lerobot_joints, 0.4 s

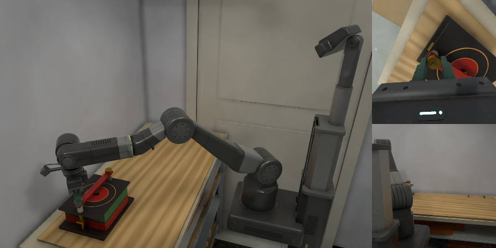R joints -37 63 28 0 89 -3, 677 382 163, 0 0 -100, 65 -76 0, 29. Torso joints 447. Base. Camera 25 1100 896, 29 -86 -43, -95 -32 0
{"j1.pos": -36.9, "j2.pos": 63.4, "j3.pos": 27.5, "j4.pos": 0.0, "j5.pos": 89.1, "j6.pos": -3.3, "grip.pos": 27, "t1.pos": 446.9, "forward.pos": 0.0, "left.pos": 0.0, "turn_left.pos": 0.0}

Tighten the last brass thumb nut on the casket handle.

{"j1.pos": -36.9, "j2.pos": 63.4, "j3.pos": 27.7, "j4.pos": -0.1, "j5.pos": 89.0, "j6.pos": 49.1, "grip.pos": 22, "t1.pos": 446.9, "forward.pos": -0.1, "left.pos": -0.2, "turn_left.pos": 0.0}
